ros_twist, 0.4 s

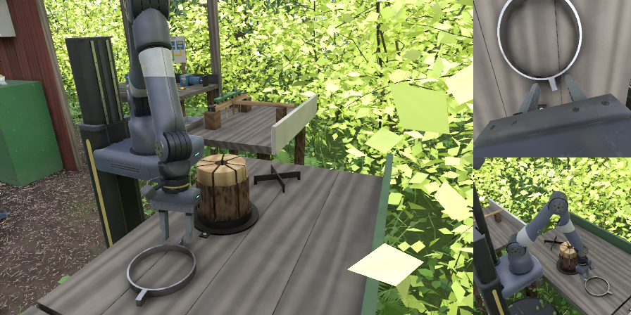R 357 -277 36, 4 -17 -98, -98 -22 0, 52. Base. Camera 808 -783 497, -44 82 -37, 89 46 -4

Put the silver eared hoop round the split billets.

twist: {linear: {x: -0.001, y: 0.000, z: -0.046}, angular: {x: -0.01, y: -0.01, z: 0.00}}
gripper: {position: 0.012}
cmd_vel: {linear: {x: 0.000, y: 0.000}, angular: {z: 0.000}}
